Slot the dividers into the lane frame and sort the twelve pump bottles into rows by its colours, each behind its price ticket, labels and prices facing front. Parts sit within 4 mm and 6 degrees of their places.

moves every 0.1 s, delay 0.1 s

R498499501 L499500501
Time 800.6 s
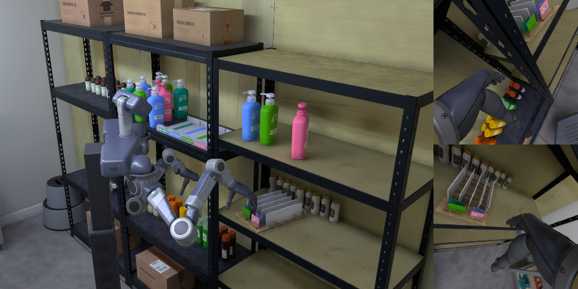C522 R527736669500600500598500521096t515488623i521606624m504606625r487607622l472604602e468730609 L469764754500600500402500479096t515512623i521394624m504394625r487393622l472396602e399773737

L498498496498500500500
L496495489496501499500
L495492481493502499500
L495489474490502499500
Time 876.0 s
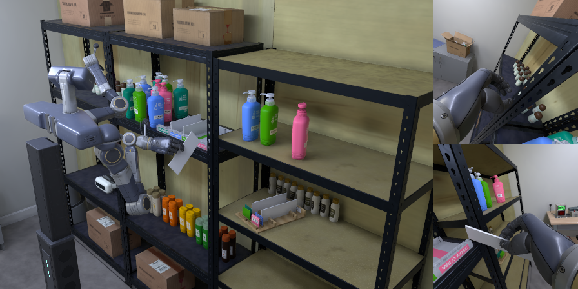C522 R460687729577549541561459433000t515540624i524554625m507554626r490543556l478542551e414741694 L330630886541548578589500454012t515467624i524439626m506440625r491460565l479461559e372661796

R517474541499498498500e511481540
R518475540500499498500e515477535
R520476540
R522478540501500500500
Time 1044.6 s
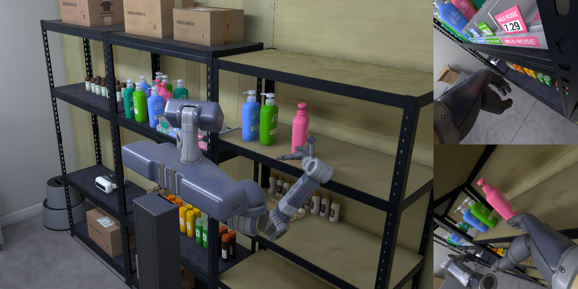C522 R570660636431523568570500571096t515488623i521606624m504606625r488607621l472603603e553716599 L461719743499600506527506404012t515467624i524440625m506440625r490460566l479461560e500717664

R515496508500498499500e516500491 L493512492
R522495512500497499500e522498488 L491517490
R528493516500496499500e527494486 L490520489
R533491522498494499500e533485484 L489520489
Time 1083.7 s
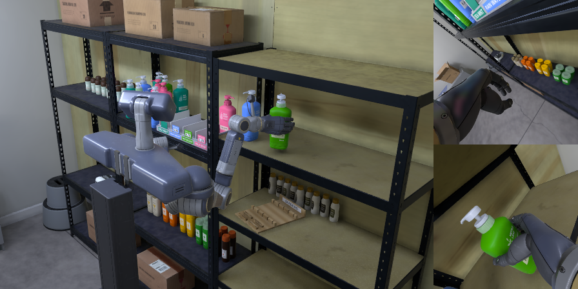C522 R568643688541522589591500458082t515500625i520597625m503598626r487597622l472594607e501706636 L430734756499600506528506404012t515467624i524440625m506440625r490460566l479461560e457731669

R499499491500512500500
R499499493500510500500
R499499494500507500500
R499498495500504500500
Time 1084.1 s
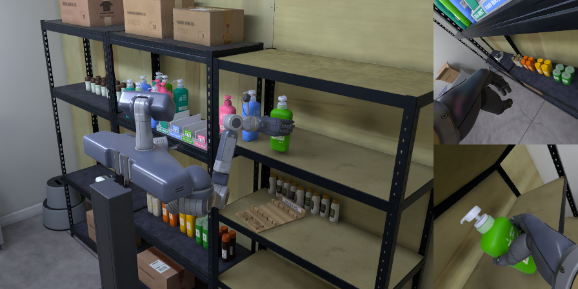C522 R568644686556523580582500443082t515500625i520597625m503598626r487597622l472594607e499706637 L430734756499600506528506404012t515467624i524440625m506440625r490460566l479461560e457731669

hold
hold
hold
hold
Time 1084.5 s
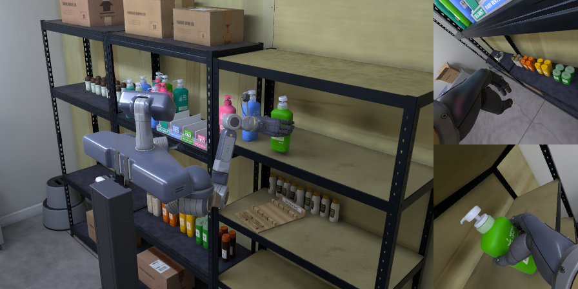C522 R568644685557523579581500441082t515500625i520597625m503598626r487597622l472594607e499705637 L430734756499600506528506404012t515467624i524440625m506440625r490460566l479461560e457731669

hold
hold
hold
R498502497
R498505497501500499500
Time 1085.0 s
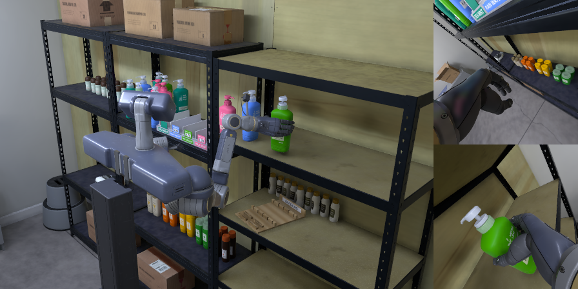C522 R568644685557522579581500441082t515500625i520597625m503598626r487597622l472594607e499706636 L430734756499600506528506404012t515467624i524440625m506440625r490460566l479461560e457731669

R498506497
R498505497
R499503498
R499502498
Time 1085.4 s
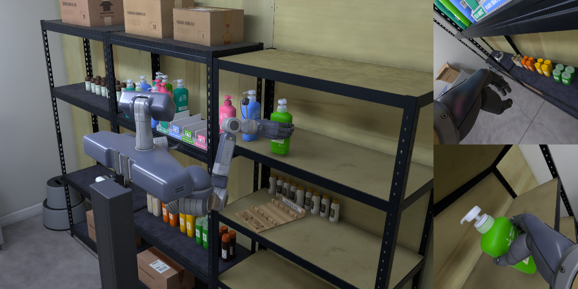C522 R568647685558521579581500441082t515500625i520597625m503598626r487597622l472594607e499709635 L430734756499600506528506404012t515467624i524440625m506440625r490460566l479461560e457731669

hold
hold
hold
hold
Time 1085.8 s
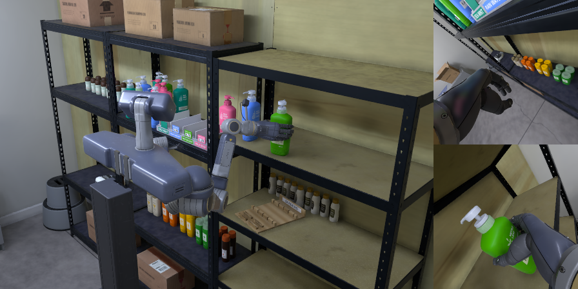C522 R568648685558521579581500441082t515500625i520597625m503598626r487597622l472594607e499710635 L430734756499600506528506404012t515467624i524440625m506440625r490460566l479461560e457731669

R499499497t502528500i500487502m501491500r501495500l500499501
Rt501511501i500493501m500497500r500498500l500500501
Rt500499500i500501500m500501500r500501500l500501500
Rt500499500i500502500m500502500r500502500l500502499
Rt501499500i500500501m500503500r500502500l500504498
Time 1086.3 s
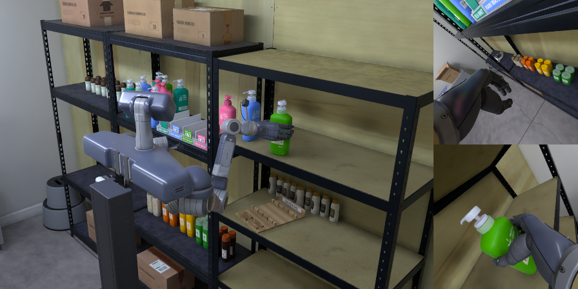C522 R568648685558521579581500441087t514497624i520599625m503599625r487598622l472594608e499710635 L429734756499600506528506404012t515467624i524440625m506440625r490460566l479461560e457731669

Rt501498500i500500501m500504500r500502500l500505498 L499499498
Rt501493499i501505499m500506500r500508500l501507497
Rt501492498m501505500r501507500l499511494
Rl500507496
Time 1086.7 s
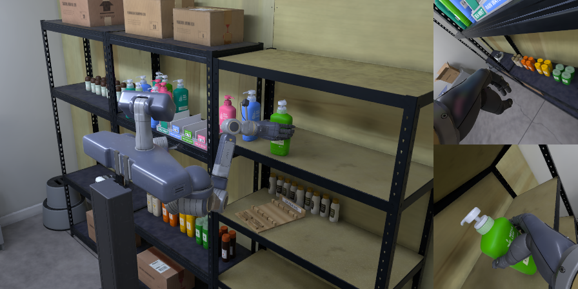C522 R568648685558521579581500441096t515491624i520604625m503604626r487604622l473599605e499710635 L429734756499600506528506404012t515467624i524440625m506440625r490460566l479461560e457731669

Rl499504498
Rt500499500 Lt500503501i500496502m500498501
Lt500514502i500483503m500490502r500503507l500501502
Lt500530502i499471502m499476503r499496532l502504516
